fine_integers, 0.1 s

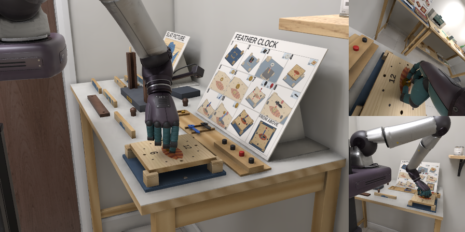R 390 -198 41, -1 0 -100, -5 -100 0, 11, tips 17 28 106, 18 63 107, 7 44 73, -10 40 64, -21 39 58. Base. Camera 240 -1010 410, 19 93 -32, 98 -20 -2
38972,-19794,4126,-31369,839,94,1064,1722,2781,10613,1787,6301,10745,652,4389,7278,-970,4025,6430,-2117,3892,5807,0,0,0

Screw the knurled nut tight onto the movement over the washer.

38916,-19750,4159,-31395,1114,-10,0,1819,3974,10138,1969,5159,10173,652,4389,6978,-970,4025,6130,-2017,3992,5507,4,3,1
